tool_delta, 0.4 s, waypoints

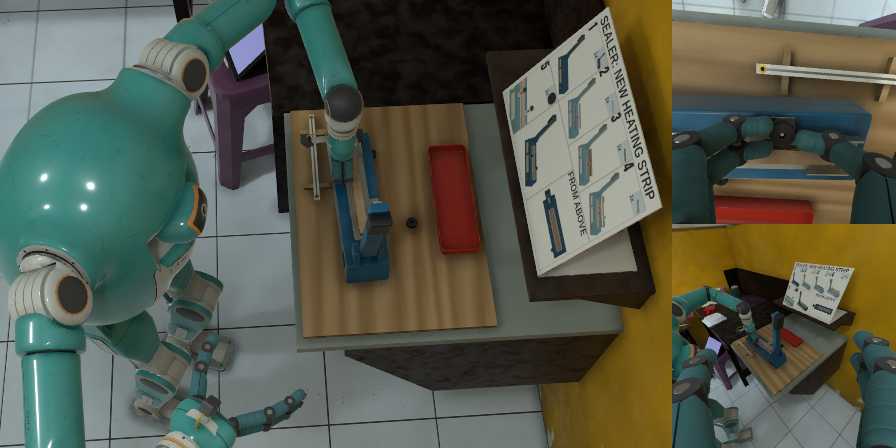R -87 1269 410, 54 30 79, 82 4 -57, 126, tips 0 -75 146, 12 74 147, -12 74 147. L 48 1719 1011, -1 100 0, -10 0 100, 18, tips 0 18 129, 12 -17 131, -12 -17 131. Base. Camera 1816, 2 89 45, 100 -2 0

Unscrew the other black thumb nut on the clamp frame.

R500500500 L499499498499500583507t500503500i500497500m500497500 B500500500
